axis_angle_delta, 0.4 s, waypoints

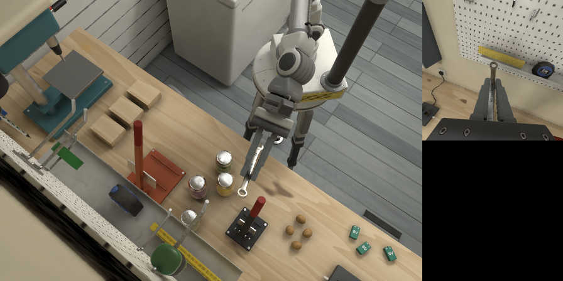R 320 550 618, 50 75 -44, 86 -50 12, 12. Camera 424 791 1357, -4 -40 -91, -99 13 -1

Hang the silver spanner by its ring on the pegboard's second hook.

position: 8.8 5.9 13.4; rotation: 0.75 -0.29 -0.60 26.7; gripper: 0.0
